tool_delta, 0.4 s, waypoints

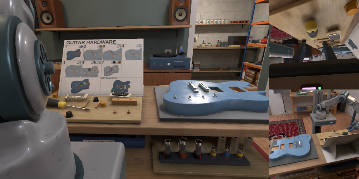R -355 187 601, 71 66 -23, 31 0 95, 46. Camera 1134, -1 31 95, 100 2 0

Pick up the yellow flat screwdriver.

R541498538500500500500
